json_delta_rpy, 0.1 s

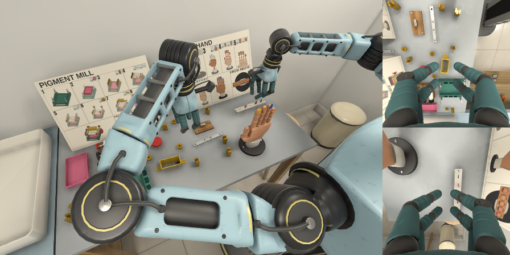R 502 -97 131, -1 12 -99, 100 -2 -1, 14, tips 18 -15 131, 19 15 131, -19 15 131, -19 -15 131. L 405 278 237, 0 -1 -100, -100 4 0, 25, tips 18 21 131, 19 -21 131, -19 -21 131, -19 21 131. Base. Camera 60 401 676, 57 -23 -79, -41 -91 -3

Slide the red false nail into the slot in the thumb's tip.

{"right": {"position": {"x": 8.6, "y": -6.1, "z": -13.8}, "rotation": {"roll": -1.6, "pitch": 0.1, "yaw": 0.4}}, "left": {"grip": 0.22}}
